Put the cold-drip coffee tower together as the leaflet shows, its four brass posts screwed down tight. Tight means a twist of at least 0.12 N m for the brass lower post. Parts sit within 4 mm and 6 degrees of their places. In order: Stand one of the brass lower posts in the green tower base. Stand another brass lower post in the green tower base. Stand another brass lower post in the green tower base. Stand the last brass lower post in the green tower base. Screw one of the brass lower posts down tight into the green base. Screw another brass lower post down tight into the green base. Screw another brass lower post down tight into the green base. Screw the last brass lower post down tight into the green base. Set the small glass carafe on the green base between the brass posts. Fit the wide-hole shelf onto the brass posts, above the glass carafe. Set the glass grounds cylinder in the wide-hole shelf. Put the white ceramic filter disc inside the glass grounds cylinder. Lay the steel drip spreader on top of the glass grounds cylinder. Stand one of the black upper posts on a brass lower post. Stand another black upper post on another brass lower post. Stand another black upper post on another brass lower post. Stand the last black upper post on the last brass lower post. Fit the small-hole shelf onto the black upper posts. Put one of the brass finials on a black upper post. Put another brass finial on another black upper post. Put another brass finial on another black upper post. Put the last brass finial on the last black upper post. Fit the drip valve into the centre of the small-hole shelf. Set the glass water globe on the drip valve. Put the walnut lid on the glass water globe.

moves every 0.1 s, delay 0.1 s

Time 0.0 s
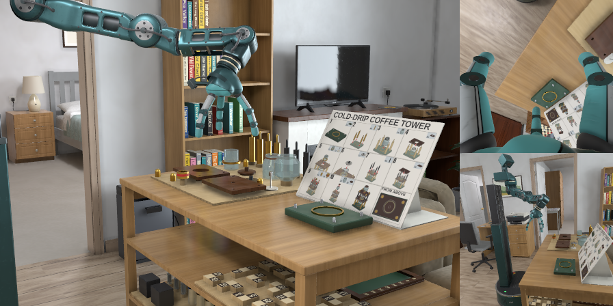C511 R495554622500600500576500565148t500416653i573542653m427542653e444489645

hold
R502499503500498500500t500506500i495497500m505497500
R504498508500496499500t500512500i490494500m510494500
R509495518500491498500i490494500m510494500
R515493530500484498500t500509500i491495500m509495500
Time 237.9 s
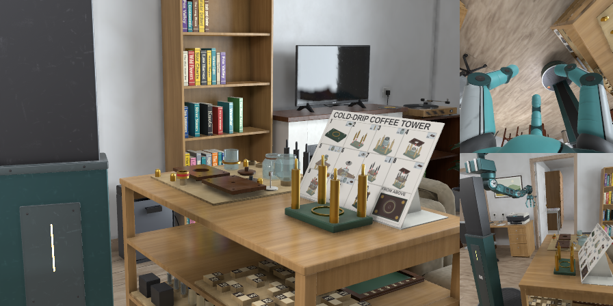C511 R343524747500600500573499432070t500457653i538522653m463522652e370482676

B569500499
B565500499
B561500500
B555500500
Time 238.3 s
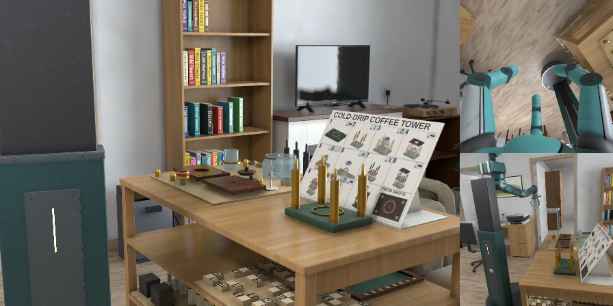C511 R336524774500600499573499432070t500457653i538522653m463522652e363482702

B549500500
B542500500
B535500500
B527500500
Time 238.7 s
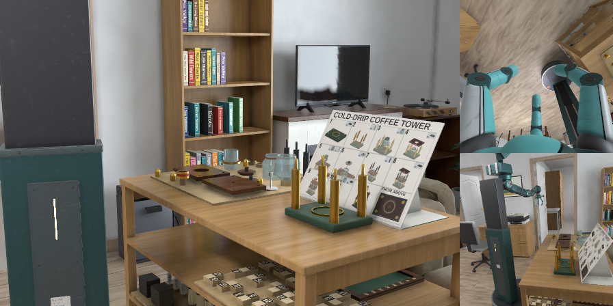C511 R331524793500600499573499432070t500457653i538522653m463522652e358482720

B519500500
B511500500
B504500498
B501500492
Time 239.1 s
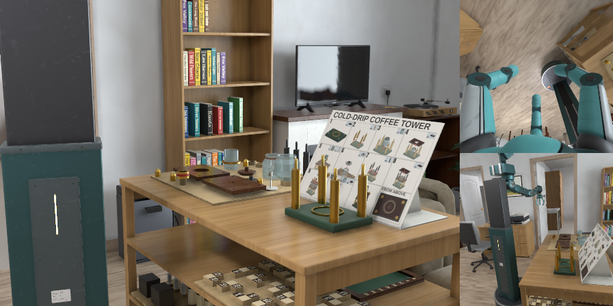C511 R329524800500600499573499432070t500457653i538522653m463522652e356482725

B501500484
B502500475
R502501502 B502500467
B503500459
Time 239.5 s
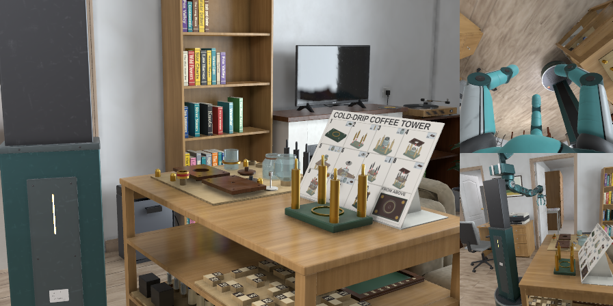C511 R337523802500600500570500428070t500457653i538522653m463522652e362482727

B504500452
R501499499 B505500445
R501499499 B506500439
B506500433
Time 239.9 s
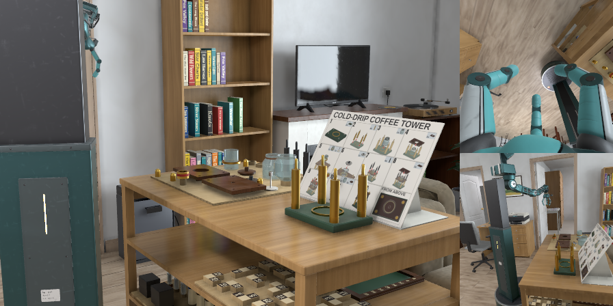C511 R363524808500600500559500419070t500457653i538522653m463522652e378482730

B506500428
R501500501 B507500423
B507500419
B507500416
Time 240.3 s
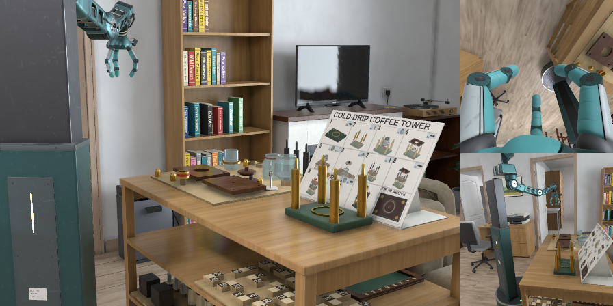C511 R401524811500600499541499409070t500457653i538522653m463522652e400481731

R501500499 B507500414
B508500412
B508500412
B508500412
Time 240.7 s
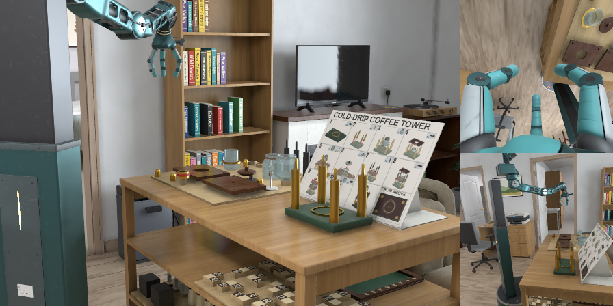C511 R446524803500600499517499401070t500457653i538522653m463522652e425482726

B508500413
B508500415
B507500418
B507500422
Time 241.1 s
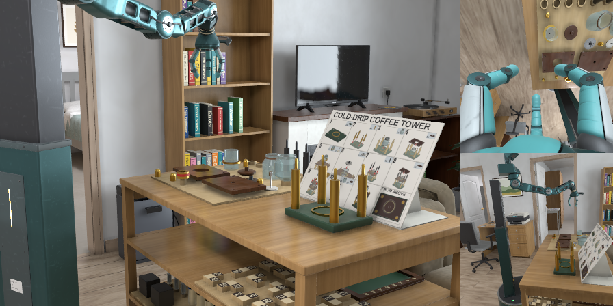C511 R482524787500600499495499400070t500457653i538522653m463522652e443482718

B507500427
B506500432
R499500501 B505500438
B505500445
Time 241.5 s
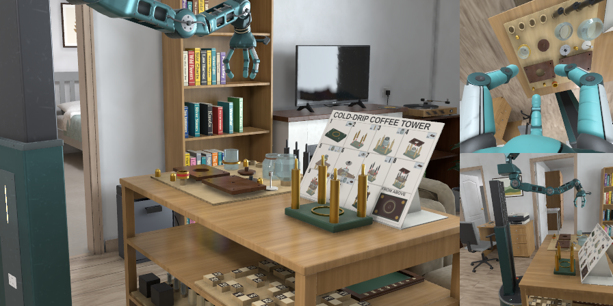C511 R516524762500600500472499404070t500457653i538522653m463522652e464482703

B505500452
B504500459
R499500501 B503500468
B502500477
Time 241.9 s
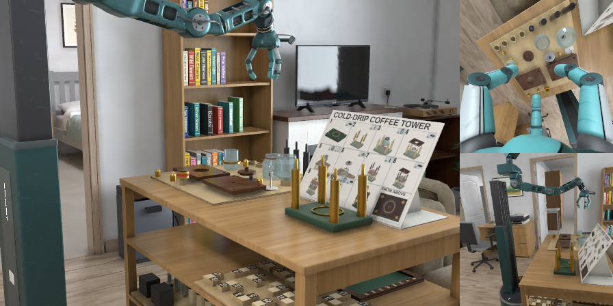C511 R533524744500600500460500409070t500457653i538522653m463522652e472482694

B502500485
R498500502
hold
R499500501
